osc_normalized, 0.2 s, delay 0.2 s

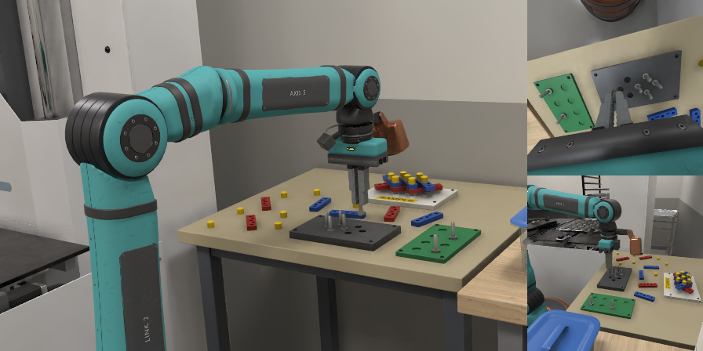R 633 33 92, 0 -1 -100, -21 98 -1, 6. Camera -495 -1001 549, 63 74 -25, 74 -66 -8

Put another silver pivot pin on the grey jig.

[0.001, 0.003, -0.040, 0.000, 0.000, 0.000, 1.00]
